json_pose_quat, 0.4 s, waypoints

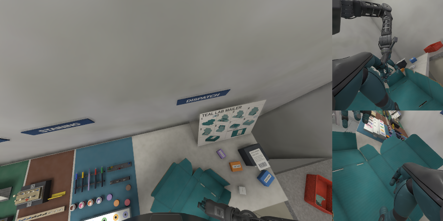R -2 -225 83, -1 0 -100, 22 98 0, 36, tips 15 12 112, 15 82 113, 6 44 74, -10 40 66. L -160 -85 134, 42 -49 -77, -50 58 -64, 96, tips 15 11 123, 23 -104 125, 6 -104 126, -10 -40 66. Base. Head 0 66. Camera 219 0 861, 41 0 -91, 0 -100 0
{"right": {"position": [-0.002, -0.225, 0.083], "rotation": [0.003, -0.109, -0.994, 0.001], "gripper": 0.036, "thumb": [0.015, 0.012, 0.112], "index": [0.015, 0.082, 0.113], "middle": [0.006, 0.044, 0.074], "ring": [-0.010, 0.040, 0.066]}, "left": {"position": [-0.160, -0.085, 0.134], "rotation": [0.118, -0.328, 0.881, -0.321], "gripper": 0.096, "thumb": [0.015, 0.011, 0.123], "index": [0.023, -0.104, 0.125], "middle": [0.006, -0.104, 0.126], "ring": [-0.010, -0.040, 0.066]}, "base": [0.000, 0.000, 0.000], "head": [0.000, 1.151]}

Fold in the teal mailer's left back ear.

{"right": {"position": [-0.002, -0.225, 0.082], "rotation": [0.003, -0.111, -0.994, 0.001], "gripper": 0.052, "thumb": [0.016, 0.000, 0.122], "index": [0.018, 0.096, 0.124], "middle": [0.005, 0.055, 0.105], "ring": [-0.010, 0.040, 0.067]}, "left": {"position": [-0.160, -0.086, 0.133], "thumb": [0.015, 0.011, 0.124]}}
